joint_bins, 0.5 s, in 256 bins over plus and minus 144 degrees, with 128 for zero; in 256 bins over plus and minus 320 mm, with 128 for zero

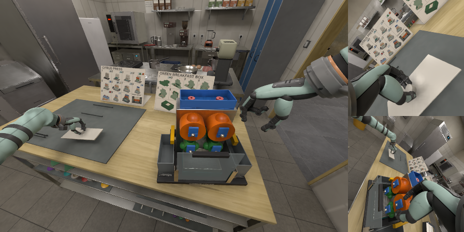R joints 75 77 -16 128 140 -110 65, 365 -179 369, 0 0 -100, 71 70 0, 19, tips 13 17 104, 13 62 105, 5 37 62. L joints 47 70 -31 57 103 -62 -1, 594 543 81, 0 0 -100, -100 9 0, 15, tips 13 -24 104, 20 -51 105, 5 -51 105. Torso joints 237. Base. Camera 155 5 553, 78 3 -63, 3 -100 0

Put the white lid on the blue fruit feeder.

128 128 128 128 128 128 128 61 128 128 128 128 128 128 128 128 128 128 140 126 153 126 125 152 1 128 126 127 128 128 128 128 129 128 129 128 128 128
